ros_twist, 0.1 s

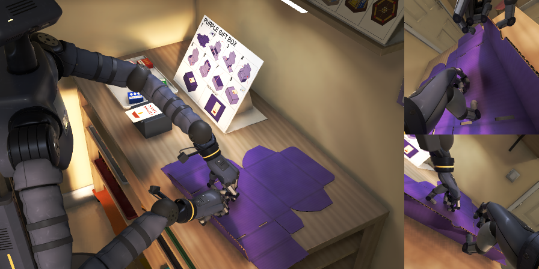R 517 -193 67, 43 18 -89, 81 36 47, 26, tips 17 19 106, 16 77 107, 6 44 74, -10 40 66, -21 40 60. L 563 -64 -1, 1 -1 -100, -61 79 -1, 28, tips 16 -17 106, 16 -77 108, 6 -44 74, -10 -40 66, -21 -39 60. Base. Camera 264 -1205 1178, 16 77 -62, 98 -20 0

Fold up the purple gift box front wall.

right_twist: {linear: {x: 0.101, y: 0.045, z: -0.006}, angular: {x: 0.00, y: 0.00, z: 0.00}}
right_gripper: {position: 0.027}
right_thumb: {thumb_x: 0.000, thumb_y: 0.000, thumb_z: 0.000}
right_index: {index_x: 0.000, index_y: 0.000, index_z: 0.000}
right_middle: {middle_x: 0.000, middle_y: 0.000, middle_z: 0.000}
right_ring: {ring_x: 0.000, ring_y: 0.000, ring_z: 0.000}
right_little: {little_x: 0.000, little_y: 0.000, little_z: 0.000}
left_twist: {linear: {x: 0.000, y: 0.000, z: 0.000}, angular: {x: 0.00, y: 0.00, z: 0.00}}
left_gripper: {position: 0.032}
left_thumb: {thumb_x: 0.000, thumb_y: 0.000, thumb_z: 0.000}
left_index: {index_x: 0.000, index_y: 0.000, index_z: 0.000}
left_middle: {middle_x: 0.000, middle_y: 0.000, middle_z: 0.000}
left_ring: {ring_x: 0.000, ring_y: 0.000, ring_z: 0.000}
left_little: {little_x: 0.000, little_y: 0.000, little_z: 0.000}
cmd_vel: {linear: {x: 0.000, y: 0.000}, angular: {z: 0.00}}
